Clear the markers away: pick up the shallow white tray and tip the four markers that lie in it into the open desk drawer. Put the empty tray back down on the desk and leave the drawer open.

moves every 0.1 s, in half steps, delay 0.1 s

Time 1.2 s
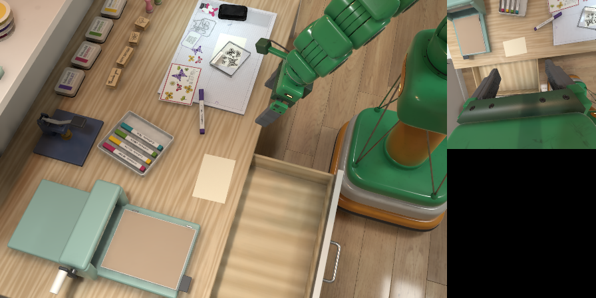C562 R525716393462592506525504597094e603625423

hold
R488506501500498504500
R468516501498494510500
R444526498495490518500
R426534497493488526500
R418546493491484528500
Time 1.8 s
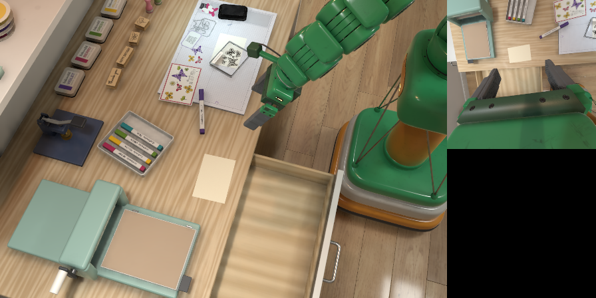C562 R514722393451587501519510598094e598630423

R418556487493480530500
R431566475493476530500
R449576464491474526500
R470588459491472520500
R484594461491468514460
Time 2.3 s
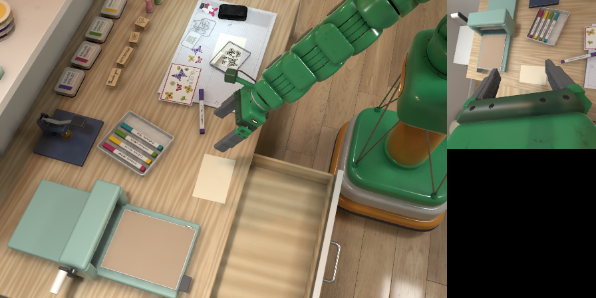C562 R497742385434573483494518598094e589647417

R487590471492466510460
R487586487492464508460
R484582503494462504460
R477572515496462504466
R471566527496464504500e416560595
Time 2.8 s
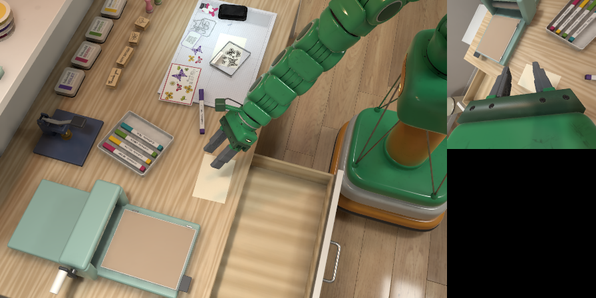C562 R492764383440568458461522590031e571664427

R469558535496464504500e426560585
R462546542500464506500
R452538550504464508500
R441526560506466510500
R435514565509468512500
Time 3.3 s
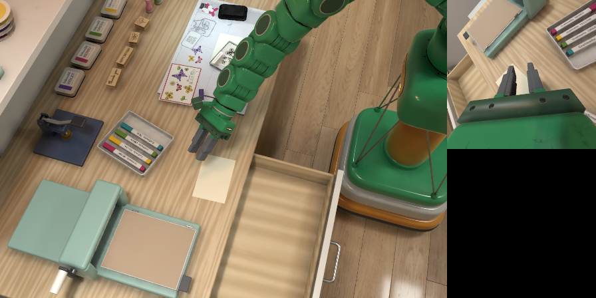C562 R480777395453566441433517573026e553679446

R433500565513470515500
R433488563513474515500
R446490552512480510500
R458490538510486508500
R473488523506492506500
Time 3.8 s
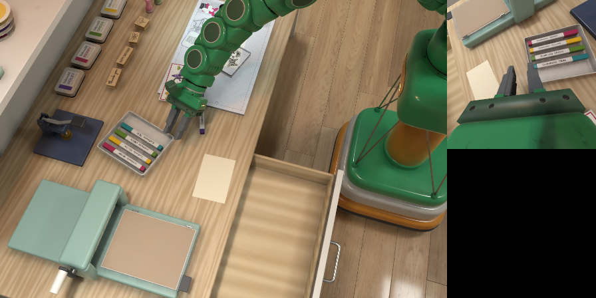C562 R464775410459569440418502557026e543685459

R490496510502496504500
R496498504
hold
hold
hold
R498516496
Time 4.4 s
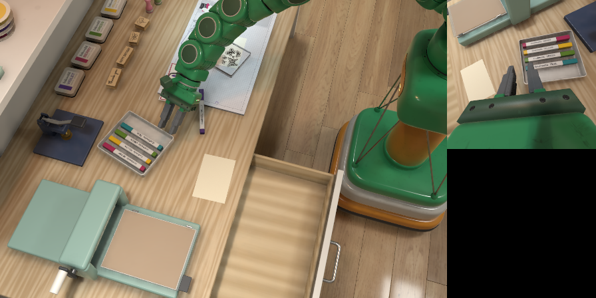C562 R463775411459568439417500556026e543686460

R494536490
R495550488
R495556488
R494550492
R494542496
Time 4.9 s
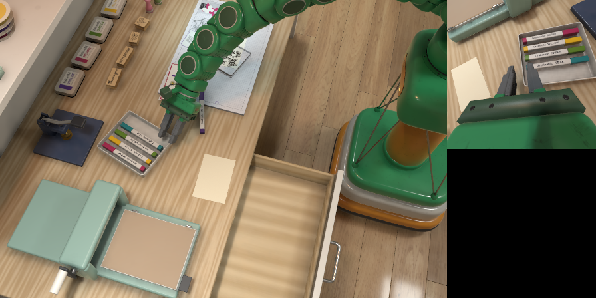C562 R462786408460568439417500556026e539697459

R496536498500502500500
R500528498
R502514498
hold
hold
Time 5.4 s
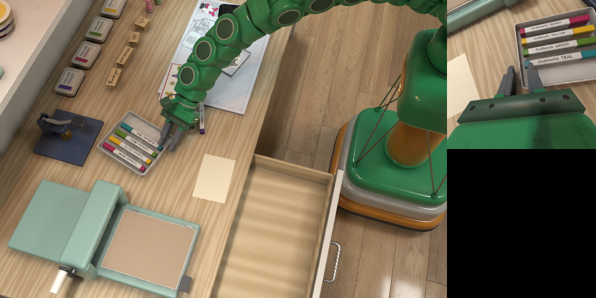C562 R461793408459568440417500556026e538702459

R500500500500500500474
hold
hold
hold
hold
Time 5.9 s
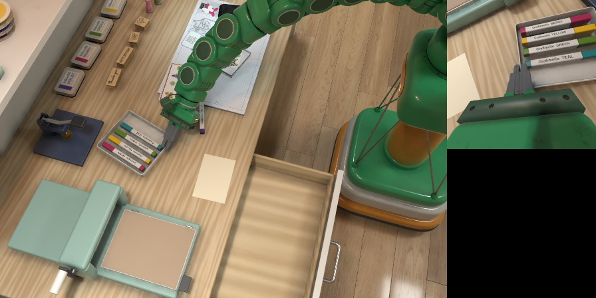C562 R461793408459568439417500556003e538702459

hold
R500498498
R500482498
R502460498
R506442496
R512436493
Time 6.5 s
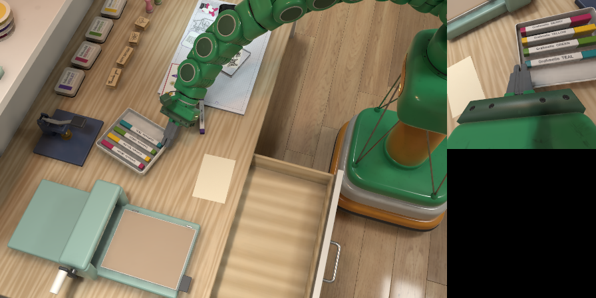C562 R462786407459568440417500556003e540695458

R512444491
R508460492
R506480496
R502494498
hold
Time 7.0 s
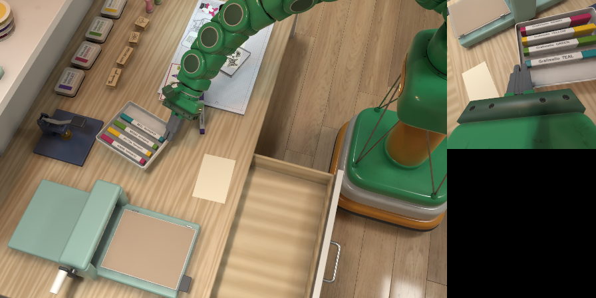C562 R464777405459568440417500556003e543688456

hold
R522494493500494502500
R549488484500490502500
R571484477500484500500
R587478470500480500500e535454479
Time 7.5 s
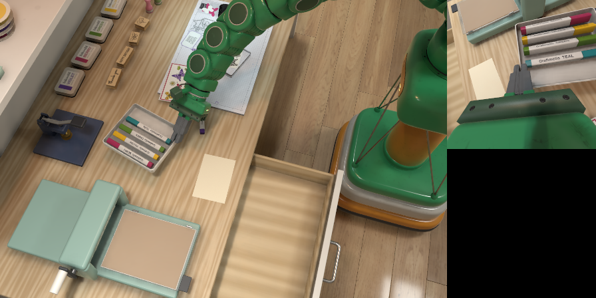C562 R473775402463568437414500551003e548683453

R600478464500478500500e539452476
R604478460500476500500e543454472
R604476460500476500500
R606476458500474498500
R606476458500474498500
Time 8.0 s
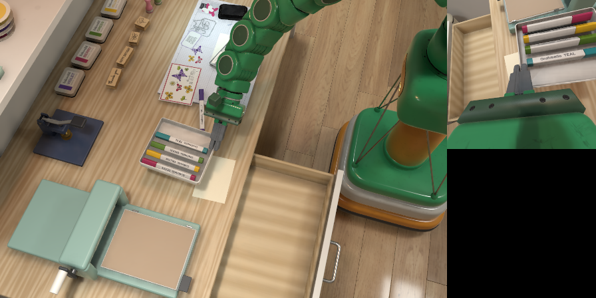C562 R501769392477568431405500531003e560671445

R604478458502472500500
R604480460504468498500
R598480462506466498500e542472458
R584486465510464498500e534480457
R569492473512464499500e528488455
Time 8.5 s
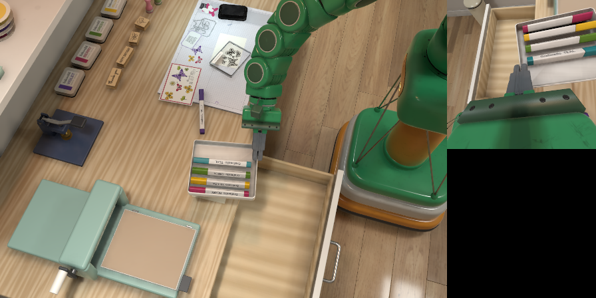C562 R528765382498572431400500503003e572663433

R551496480516466501500e522496459
R539500484516466503500e516500461
R527504487518466505500
R516506489518468505500
R510510490518470507500
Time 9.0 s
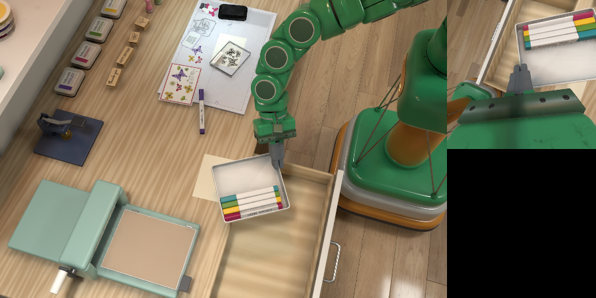C562 R538766378516583447404500471003e577664422

R502510490518470509500
R498514492520470509500
R494514492518472511500
R492518492517472513500
R490520492517472513500
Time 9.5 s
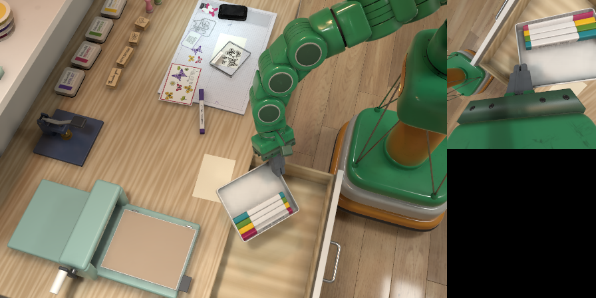C562 R537770375520593470417500445003e577669416

R486520491517472515500e493520480
R484522491515472517500e495512472
R484520489515472519500e501514468
R486522491515474519500e510514464
R488524490515474519500e516512459
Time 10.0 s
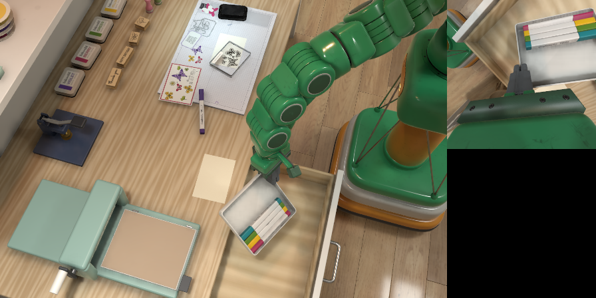C562 R533776373511599490434500425003e576674409

R491522488515472521500e522512459
R493520488513472523500e532508455
R493518488511472522500e538504456
R497516488511474522500e540502452
R499516488511474522500e546506454
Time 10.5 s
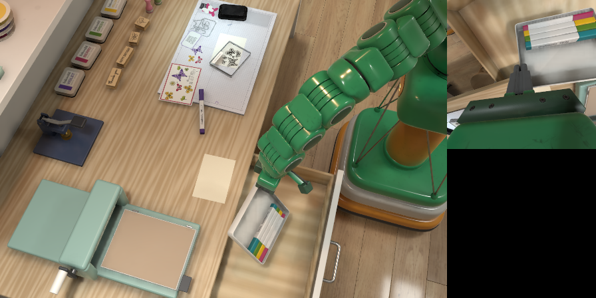C562 R531782370492600504456500410003e585677397

R501516488509474524500e552510458
R501518488507474524500e556512460
R502518492507474524500e556508458
R502514490507474526500e556506458
R504512494505476526500e556506462
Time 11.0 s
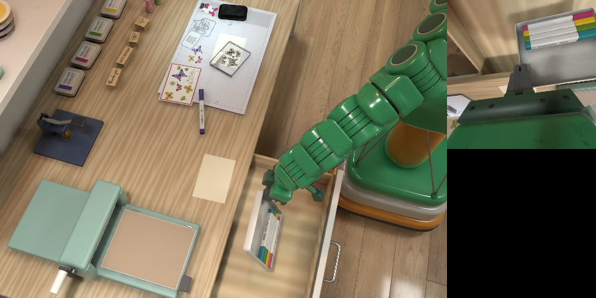C562 R531788367468595507480500402003e599680386

R504510492503478524500e555510468
R506508496503478524500
R506506498501478526500
R504506498499478526500
R504506502501480526500
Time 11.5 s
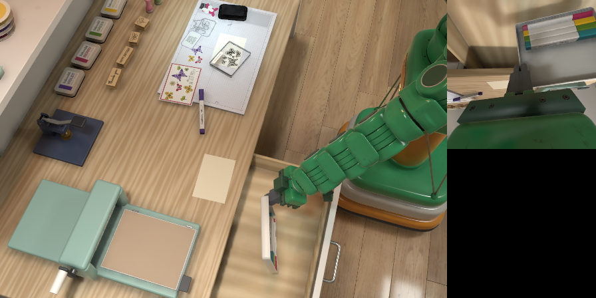C562 R532791365446584499502500400003e613685379

R502502502499482526500
R502500504497482524500
R502500506497484524500
R502500506497484524500
R500500508495484524500e512522497
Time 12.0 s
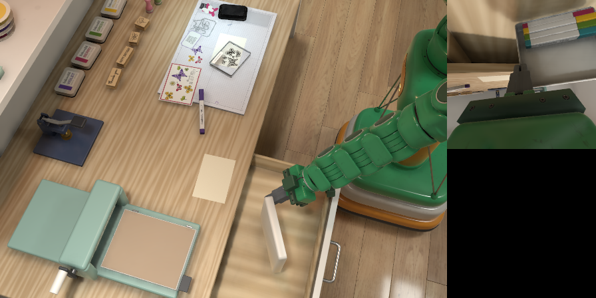C562 R532791366430570487519500402003e622691376

R500500506495484522500e506524498
R502504508495486522500e516538499
R502504506493484520500e518546499
R500506508493486520500e512548503
R498508508493486518500e504546502
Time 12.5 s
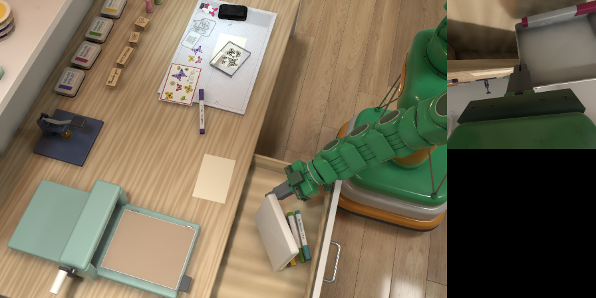C562 R532793368421555472533500406003e624701376

R498506504495488516500
R498502506495490512500
hold
hold
hold
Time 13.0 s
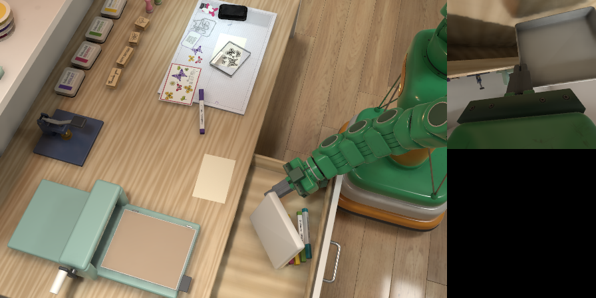C562 R532793368419547465540500408003e624707376

hold
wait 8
R502494502496506496500
R502488502494512490500
R502482502493518484500
R502478504491524480500
